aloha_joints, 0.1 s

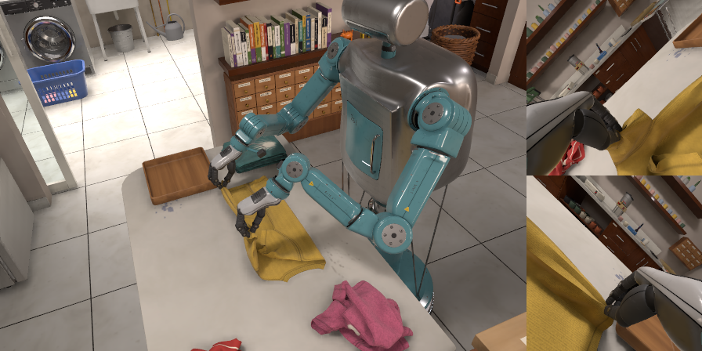R joints 37 20 -33 107 7 -81 37, 565 -156 53, 14 0 -99, 99 0 14, 0, tips 16 42 123, 21 57 125, 4 56 124. L joints 45 21 -36 111 12 -91 39, 565 142 113, 14 0 -99, -99 2 -14, 0, tips 9 -44 122, 18 -53 124, 4 -56 126. Torso joints 272. Base. Camera 758 908 899, -24 -76 -61, -93 35 -7
[0.789, 0.370, -0.629, 1.941, 0.208, -1.583, 0.688, 0.00, 0.009, -0.044, 0.122, 0.018, -0.053, 0.124, 0.004, -0.056, 0.126, 0.638, 0.356, -0.578, 1.869, 0.122, -1.422, 0.637, 0.00, 0.016, 0.042, 0.123, 0.021, 0.057, 0.125, 0.004, 0.056, 0.124, 0.272, 0.000, 0.000, 0.000]

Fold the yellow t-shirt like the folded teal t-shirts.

[0.783, 0.369, -0.630, 1.959, 0.194, -1.604, 0.704, 0.00, 0.018, -0.069, 0.110, 0.020, -0.037, 0.116, 0.004, -0.044, 0.120, 0.635, 0.357, -0.576, 1.871, 0.122, -1.420, 0.638, 0.00, 0.018, 0.066, 0.111, 0.020, 0.039, 0.117, 0.005, 0.049, 0.121, 0.272, 0.000, 0.000, 0.000]
